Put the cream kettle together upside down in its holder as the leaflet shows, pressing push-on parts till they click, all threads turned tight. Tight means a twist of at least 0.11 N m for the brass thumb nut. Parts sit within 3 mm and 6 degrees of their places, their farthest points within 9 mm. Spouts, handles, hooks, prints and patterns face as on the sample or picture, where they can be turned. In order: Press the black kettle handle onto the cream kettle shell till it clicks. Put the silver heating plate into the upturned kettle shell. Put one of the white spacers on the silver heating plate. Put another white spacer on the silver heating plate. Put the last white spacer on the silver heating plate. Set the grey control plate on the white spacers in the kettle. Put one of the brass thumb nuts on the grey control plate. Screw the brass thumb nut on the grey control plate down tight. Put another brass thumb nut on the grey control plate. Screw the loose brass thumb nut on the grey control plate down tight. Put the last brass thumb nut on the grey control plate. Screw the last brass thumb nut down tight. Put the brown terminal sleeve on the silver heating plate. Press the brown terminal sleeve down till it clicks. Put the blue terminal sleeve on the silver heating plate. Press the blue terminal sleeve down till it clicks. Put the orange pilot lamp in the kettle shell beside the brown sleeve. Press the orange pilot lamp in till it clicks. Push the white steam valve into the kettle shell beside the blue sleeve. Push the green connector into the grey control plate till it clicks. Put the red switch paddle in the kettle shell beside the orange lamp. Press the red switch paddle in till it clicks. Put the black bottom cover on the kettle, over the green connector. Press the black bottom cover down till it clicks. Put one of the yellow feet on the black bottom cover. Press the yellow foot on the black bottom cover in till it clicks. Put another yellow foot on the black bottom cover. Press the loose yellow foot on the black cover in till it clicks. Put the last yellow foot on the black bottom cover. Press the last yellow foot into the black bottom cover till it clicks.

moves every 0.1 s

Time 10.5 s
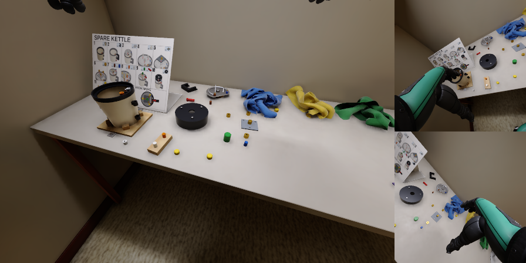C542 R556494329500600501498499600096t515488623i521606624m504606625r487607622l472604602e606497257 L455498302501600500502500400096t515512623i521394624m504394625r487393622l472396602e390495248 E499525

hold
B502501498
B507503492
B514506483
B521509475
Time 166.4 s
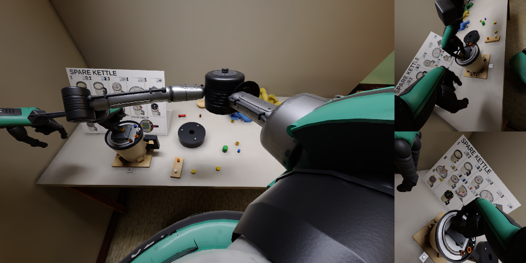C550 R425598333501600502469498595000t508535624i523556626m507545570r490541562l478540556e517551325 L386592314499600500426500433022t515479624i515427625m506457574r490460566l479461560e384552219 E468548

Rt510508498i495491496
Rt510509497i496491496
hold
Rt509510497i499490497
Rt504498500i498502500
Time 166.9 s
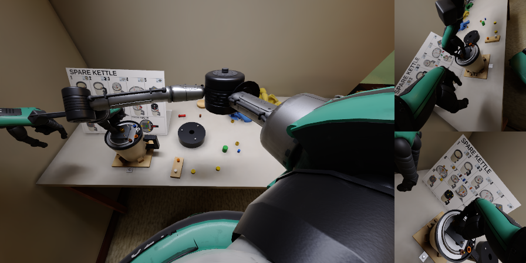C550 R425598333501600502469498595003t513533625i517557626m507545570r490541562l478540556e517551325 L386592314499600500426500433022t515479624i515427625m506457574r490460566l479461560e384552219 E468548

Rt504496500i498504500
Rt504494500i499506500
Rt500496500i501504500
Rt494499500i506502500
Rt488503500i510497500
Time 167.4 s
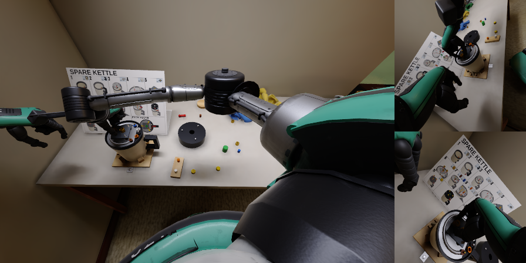C550 R425598332501600502469498595012t512527625i519562626m507545570r490541562l478540556e517551325 L386592314500600500426500433022t515479624i515427625m506457574r490460566l479461560e384552219 E468548

Rt487506500i511494500
Rt493507500i507493500
Rt501509500i501492499
Rt507511499i495490498
Rt509512498i494488496
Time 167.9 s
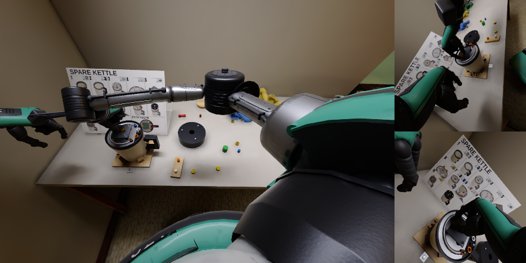C550 R425598333501600502469498595000t505537625i527555626m507545570r490541562l478540556e517551325 L386592314500600500426500433022t515479624i515427625m506457574r490460566l479461560e384552219 E468548

Rt509506499i495491497
hold
Rt509505498i495492496
Rt509506498i494491496
Rt510507498
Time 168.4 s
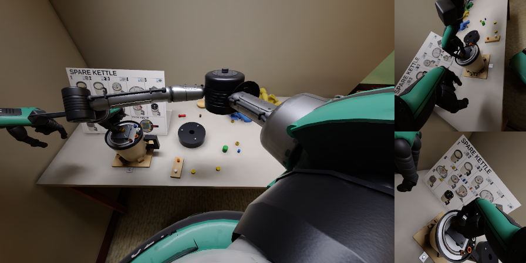C550 R425598333501600502469498595001t508535624i522556626m507545570r490541562l478540556e517551325 L386592314499600500426500433022t515479624i515427625m506457574r490460566l479461560e384552219 E468548

Rt510508497i496491496
Rt510509497i497491496
hold
hold
Rt504497500i499503500
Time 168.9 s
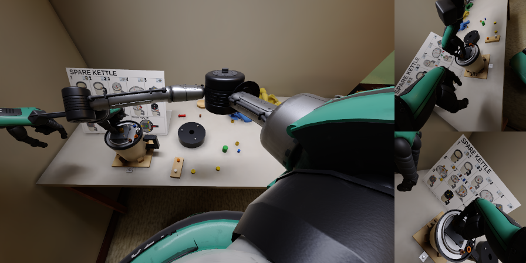C550 R425598333501600502469498595003t513533624i516557625m507545570r490541562l478540556e517551325 L386592314499600500426500433022t515479624i515427625m506457574r490460566l479461560e384552219 E468548

Rt504494500i499506500
Rt502494500i499506500
Rt497497500i504503500
Rt490501500i509499500
Rt487505500i512495500
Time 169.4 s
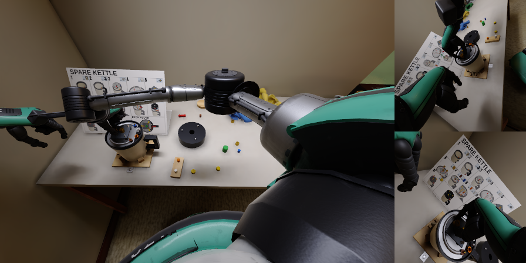C550 R425598332501600502469498595011t509528625i522561625m507545570r490541562l478540556e517551325 L386592314499600500426500433022t515479624i515427625m506457574r490460566l479461560e384552219 E468548

Rt490507500i509494500
Rt497508500i502493500
Rt505510499i497490498
Rt509512499i494488497
Rt509507499i494491497
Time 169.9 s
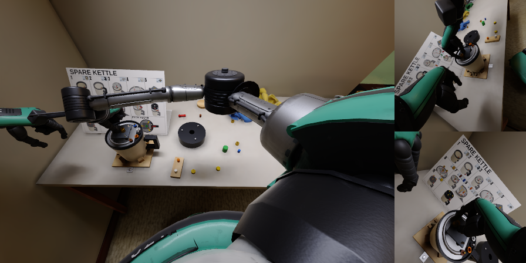C550 R425598333501600502469498595000t505537625i526554626m507545570r490541562l478540556e517551325 L386592314500600500426500433022t515479624i515427625m506457574r490460566l479461560e384552219 E468548

hold
Rt509506499
Rt509506498i496492496
Rt510507498i496491496
Rt510508497i496491496
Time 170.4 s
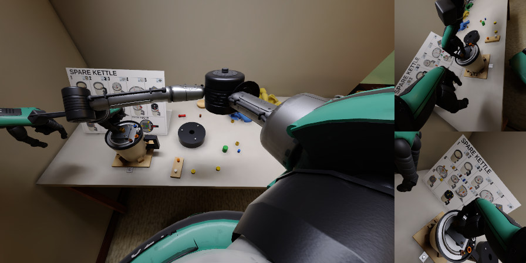C550 R425598333501600502469498595002t509534625i521556626m507545570r490541562l478540556e517551325 L386592314499600500426500433022t515479624i515427625m506457574r490460566l479461560e384552219 E468548

Ri496490496
Rt509510497
hold
Rt505498500i499502500
Rt504495500i499505500
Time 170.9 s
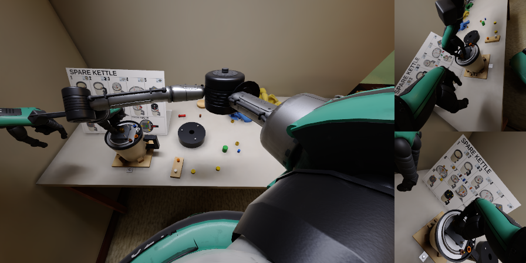C550 R425598333501600502469498595006t514531625i516558626m507545570r490541562l478540556e517551325 L386592314499600500426500433022t515479624i515427625m506457574r490460566l479461560e384552219 E468548

Rt503495500i499506500
Rt499497500i502504500
R500500500t492500500i507501500
Rt488503500i511497500
Rt488506500i511494500
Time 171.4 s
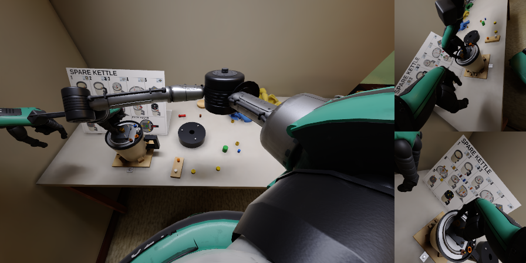C550 R425598332501600502469498595009t506529625i525561626m507545570r490541562l478540556e517551325 L386592314499600500426500433022t515479624i515427625m506457574r490460566l479461560e384552219 E468548

Rt494507500i505493500
Rt502509499i499491498
Rt508511498i495489497
Rt509511498i494488496
Rt509506499i495491497
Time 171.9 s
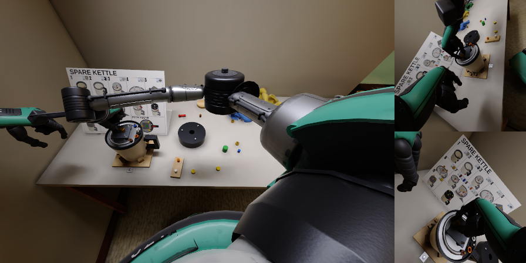C550 R425598332501600502469498595000t506537624i526554626m507545570r490541562l478540556e517551325 L386592314499600500426500433022t515479624i515427625m506457574r490460566l479461560e384552219 E468548

Ri495492497
Rt509505499
Rt509506498i495492496
Rt510507498i495491496
Rt510508497
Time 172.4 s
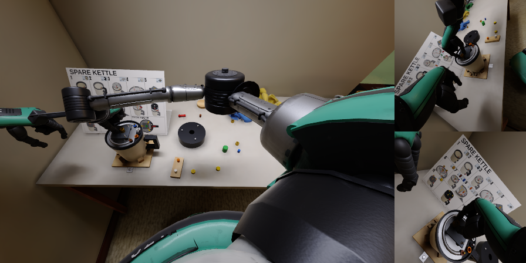C550 R425598333501600502469498595002t509534624i520556626m507545570r490541562l478540556e517551325 L386592314499600500426500433022t515479624i515427625m506457574r490460566l479461560e384552219 E468548

Rt510509497i497490496
Rt509510497
hold
Rt504496500i499504500
Rt503494500i499507500
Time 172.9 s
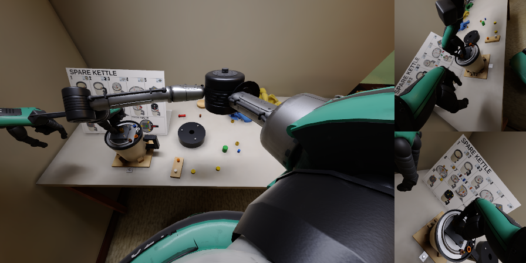C550 R425598332501600502469498595006t514531624i516558625m507545570r490541562l478540556e517551325 L386592314499600500426500433022t515479624i515427625m506457574r490460566l479461560e384552219 E468548

Rt502494500i500506500
Rt496497500i505503500
Rt490502500i510498500
Rt487506500i512495500
Rt491507500i508493500
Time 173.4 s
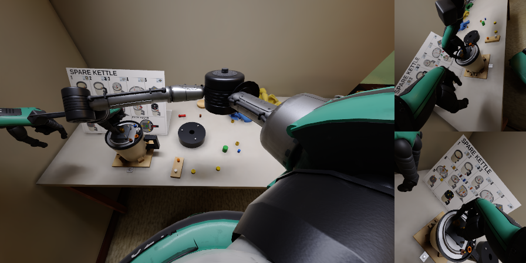C550 R425598332501600502469498595007t504531625i527559626m507545570r490541562l478540556e517551325 L386592314499600500426500433022t515479624i515427625m506457574r490460566l479461560e384552219 E468548

Rt498508500i501492499
Rt506510499i496490498
Rt509512498i494488496
Rt509506499i495491497
Ri495492497
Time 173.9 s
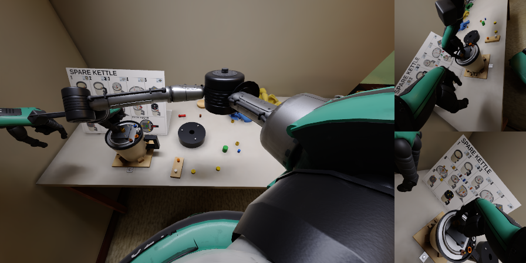C550 R425598333501600502469498595000t506537624i526555626m507545570r490541562l478540556e517551325 L386592314499600500426500433022t515479624i515427625m506457574r490460566l479461560e384552219 E468548

Rt509505499i495492497
Rt509506498i495492496
Rt509507498i495491496
Rt510508497
Rt510509497i497491496
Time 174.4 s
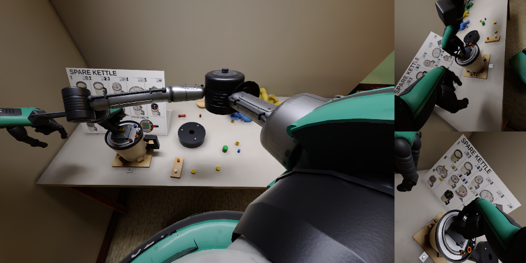C550 R425598333501600502469498595002t510534624i519556626m507545570r490541562l478540556e517551325 L386592314499600500426500433022t515479624i515427625m506457574r490460566l479461560e384552219 E468548

hold
Rt509510497i499490497
Rt505497500i498502500
Rt504494500i498505500
Rt503494500i499506500
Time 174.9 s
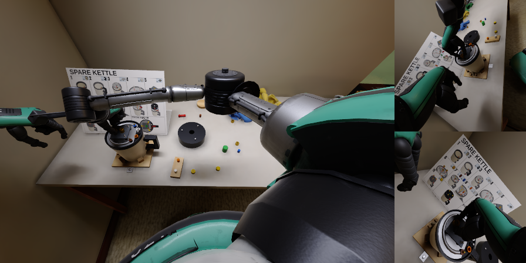C550 R425598332501600502469498595009t515529624i516560625m507545570r490541562l478540556e517551325 L386592314499600500426500433022t515479624i515427625m506457574r490460566l479461560e384552219 E468548

Rt498497500i503504500
Rt491500500i508500500
Rt487504500i511496500
Rt488506500i510494500
Rt495508500i504493499
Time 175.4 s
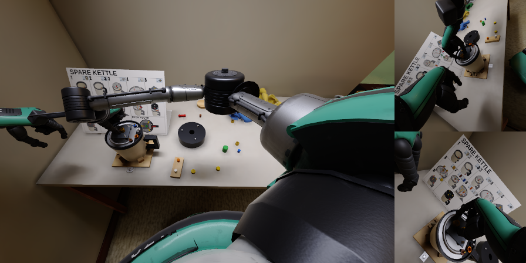C550 R425598332501600502469498595006t503531625i528558626m507545570r490541562l478540556e517551325 L386592314499600500426500433022t515479624i515427625m506457574r490460566l479461560e384552219 E468548

Rt504510499i498491498
Rt509512499i494488497
Rt510508499i494490497
R501500500
Rt509506499i496492497
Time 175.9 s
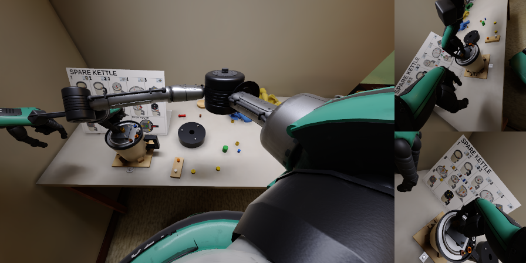C550 R425598333500600502469498595000t507536625i524555626m507545570r490541562l478540556e517551325 L386592314499600500426500433022t515479624i515427625m506457574r490460566l479461560e384552219 E468548

hold
Rt509507498i496492496
Rt509507497i495491496
Rt510508497
Rt510509497i497490496
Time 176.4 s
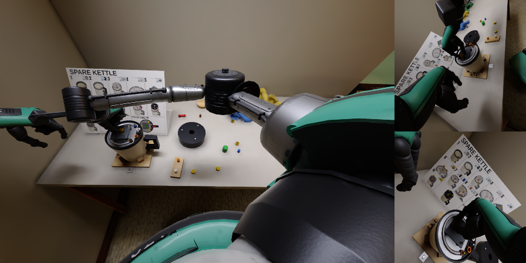C550 R425598333501600502469498595002t510534624i518556626m507545570r490541562l478540556e517551325 L386592314499600500426500433022t515479624i515427625m506457574r490460566l479461560e384552219 E468548

hold
Rt506498500i498502500
Rt505495500i499504500
Rt504494500i499506500
Rt500496500i500504500
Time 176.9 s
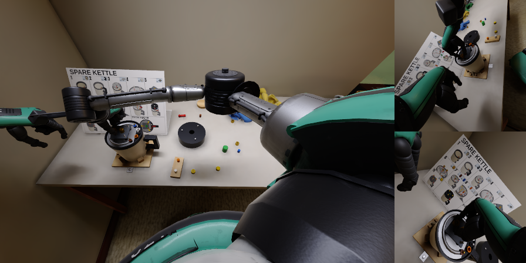C550 R425598332501600502469498595010t516528624i516561625m507545570r490541562l478540556e517551325 L386592314499600500426500433022t515479624i515427625m506457574r490460566l479461560e384552219 E468548

Rt494499500i506502500
Rt488502500i510498500
Rt487505500i511495500
Rt493507500i507493500
Rt501509500i501492499
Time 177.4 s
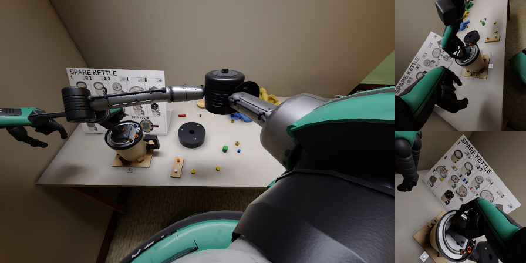C550 R425598332501600502469498595004t503533625i529557626m507545570r490541562l478540556e517551325 L386592314499600500426500433022t515479624i515427625m506457574r490460566l479461560e384552219 E468548

Rt506511499i495489497
Rt509512498i494488496
Rt509506499i495491497
Ri495491497
Rt509505499
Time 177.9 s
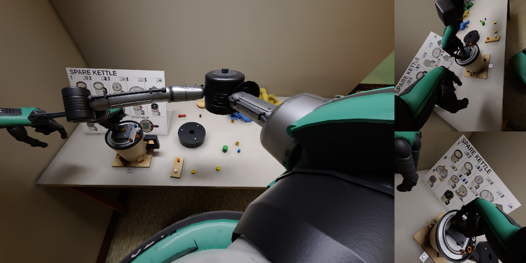C550 R425598333501600502469498595000t506536625i525556626m507545570r490541562l478540556e517551325 L386592314499600500426500433022t515479624i515427625m506457574r490460566l479461560e384552219 E468548

Rt510506498i495491496
Ri495491496
Rt510508497i495491496
Ri496490496
Rt509510497
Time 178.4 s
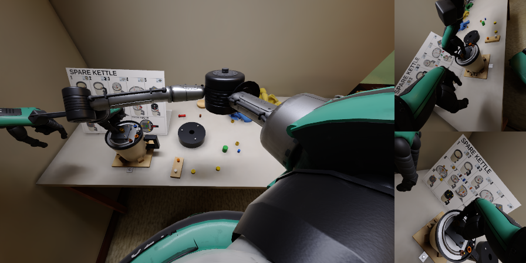C550 R425598333501600502469498595004t511533624i517557626m507545570r490541562l478540556e517551325 L386592314499600500426500433022t515479624i515427625m506457574r490460566l479461560e384552219 E468548

hold
Rt504498500i499503500
Rt503495500i499506500
Rt502495500
Rt498497500i504503500
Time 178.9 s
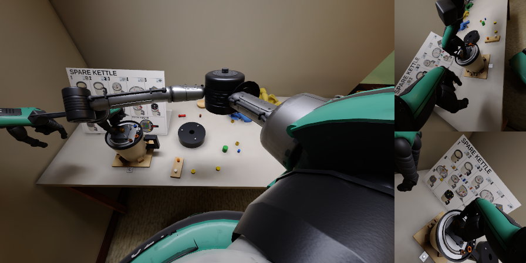C550 R425598333501600502469498595010t515528624i515562625m507545570r490541562l478540556e517551325 L386592314499600500426500433022t515479624i515427625m506457574r490460566l479461560e384552219 E468548

Rt491501500i509499500
Rt487504500i512496500
Rt490506500i509494500
Rt497507500i503493499
Rt505510499i497490498
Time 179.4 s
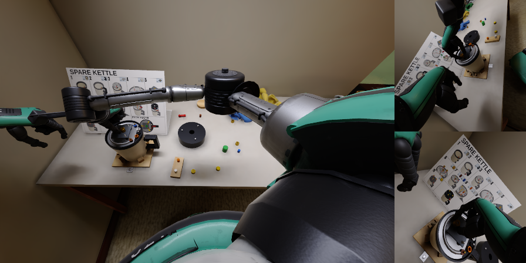C550 R425598333501600502469498595002t503534625i528556625m507545570r490541562l478540556e517551325 L386592314499600500426500433022t515479624i515427625m506457574r490460566l479461560e384552219 E468548

Rt509512499i494488497
Rt509507499i494491497
Rt509506499
hold
Rt509506498i496492496
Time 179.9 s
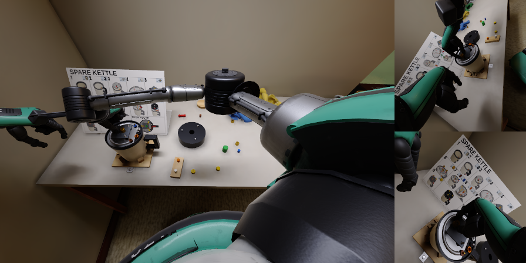C550 R425598333501600502469498595000t507536625i524555626m507545570r490541562l478540556e517551325 L386592314499600500426500433022t515479624i515427625m506457574r490460566l479461560e384552219 E468548

Rt510507498i496491496
Rt510508497i495491496
Rt510508497i496491496
Rt510509497
Ri499490497
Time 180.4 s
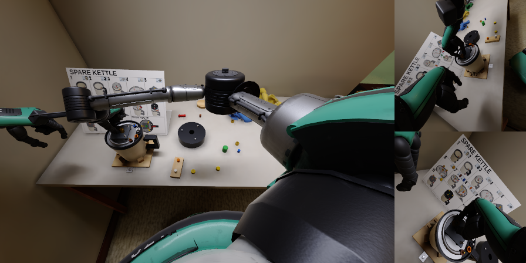C550 R425599333501600502469498595003t512533624i517557625m507545570r490541562l478540556e517551325 L386592314499600500426500433022t515479624i515427625m506457574r490460566l479461560e384552219 E468548

Rt505498500i498502500
Rt504495500i498505500
Rt503494500i499506500
Rt500496500i502504500
Rt493499500i507501500
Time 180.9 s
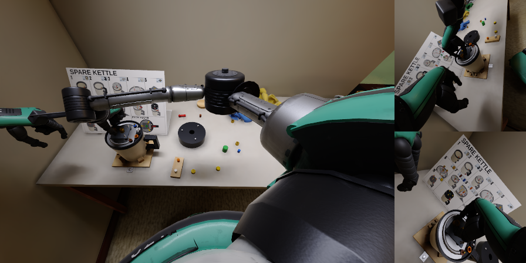C550 R425599333501600502469498595011t515528624i517562625m507545570r490541562l478540556e517551325 L386592314499600500426500433022t515479624i515427625m506457574r490460566l479461560e384552219 E468548

Rt488503500i511497500
Rt487506500i511494500
Rt494507500i506493500
Rt502509500i499491499
Rt507511499i494489497
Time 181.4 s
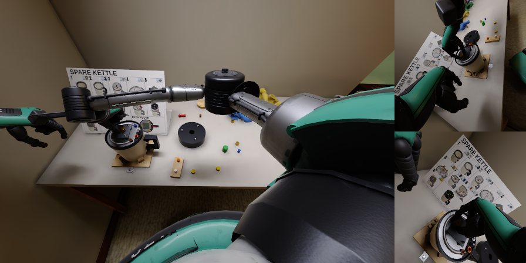C550 R425598333501600502469498595000t505536625i528555626m507545570r490541562l478540556e517551325 L386592314499600500426500433022t515479624i515427625m506457574r490460566l479461560e384552219 E468548

Rt508511498i493488496
Rt509506500i495491497
Rt509505499
Rt510505499i496492497
Rt510506498i495491496
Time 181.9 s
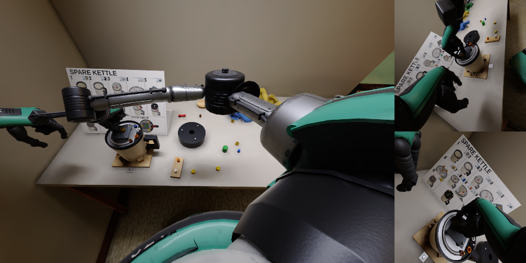C550 R425598333501600502469498595000t507535625i524556626m507545570r490541562l478540556e517551325 L386592314499600500426500433022t515479624i515427625m506457574r490460566l479461560e384552219 E468548

Rt510507498i495491496
Rt510508497i496491496
Rt511509497i497491496
hold
hold
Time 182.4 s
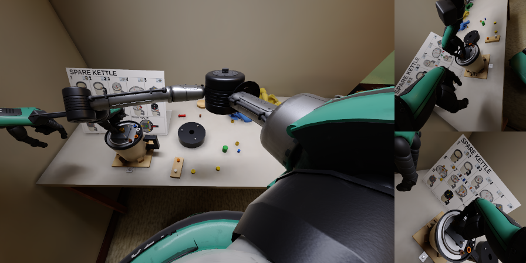C550 R425598333501600502469498595003t513533624i517557626m507545570r490541562l478540556e517551325 L386592314499600500426500433022t515479624i515427625m506457574r490460566l479461560e384552219 E468548

Rt504496500i498504500
Rt503494500i498506500
Rt502494500i500505500
Rt496497500i505503500
Rt490501500i510499500
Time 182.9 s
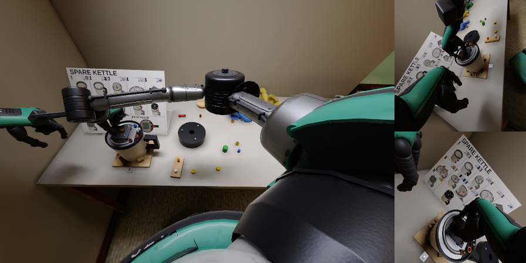C550 R425598332501600502469498595011t513528624i519562625m507545570r490541562l478540556e517551325 L386592314500600500426500433022t515479624i515427625m506457574r490460566l479461560e384552219 E468548

Rt487505500i512495500
Rt491507500i508493500
Rt498508500i501492499
Rt505510500i495490498
Rt509512499i494488497
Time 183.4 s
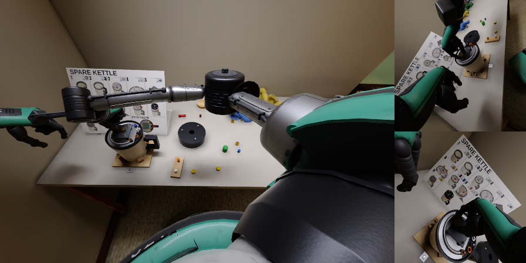C550 R425598333501600502469498595000t505537625i526555626m507545570r490541562l478540556e517551325 L386592314499600500426500433022t515479624i515427625m506457574r490460566l479461560e384552219 E468548

Rt509506499i495491497
Rt509505499
Rt509505498i495492496
Rt509507498
Rt510507498i495491496
